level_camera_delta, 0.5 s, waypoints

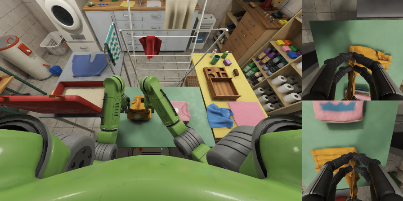R -7 635 265, 0 100 -9, 0 -9 -100, 0, tips 19 -5 147, 18 5 147, -18 10 146, -18 -7 144. L -172 635 267, 0 100 -9, 1 9 100, 0, tips 18 4 147, 18 -5 147, -18 -7 145, -18 9 144. Base. Head 0 62. Camera 1603, 0 88 47, 100 0 0

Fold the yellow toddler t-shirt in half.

R501513553493500500500t500527483i500462473m500466478r500531480 L501513552494500500500t500475484i500537474m500532479r500469481 B500500500
